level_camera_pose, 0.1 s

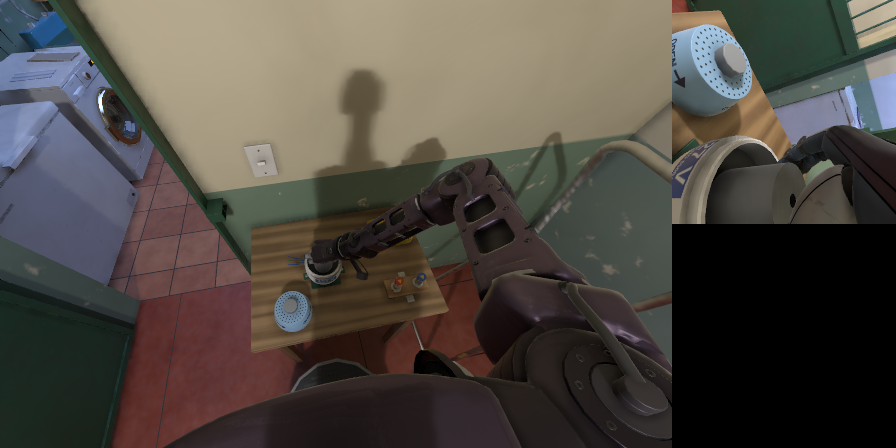R -40 672 338, -6 91 41, -99 0 -15, 59, tips 13 3 105, 20 75 106, 5 74 105, -8 34 56, -18 33 50. Base. Head -13 56. Camera 797, 0 82 57, 100 0 0
R490668334494591541401500485059t500500500i500500500m500500500r500500500l500500500 B500500500 E500500

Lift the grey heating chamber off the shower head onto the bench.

R490668334494591541401500485052t500504500i500496500m500495500 E501500
